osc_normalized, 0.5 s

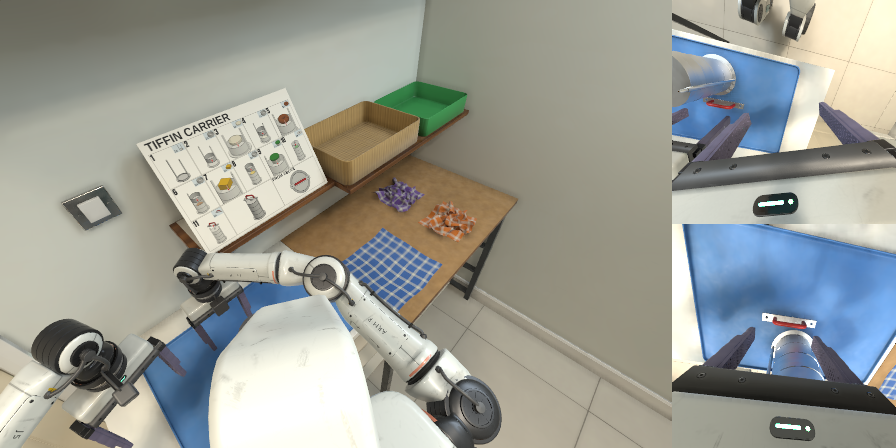R 558 -9 137, -7 -1 -100, 14 -99 0, 105. L 441 181 238, 0 -1 -100, -47 88 0, 128. Base. Camera 38 -4 900, 59 -43 -69, -62 -78 -5

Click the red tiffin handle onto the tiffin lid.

[0.039, -0.083, -0.369, 0.000, 0.000, 0.000, -0.65, 0.000, 0.000, 0.000, 0.000, 0.000, 0.000, -1.00, 0.000, 0.000, 0.000]
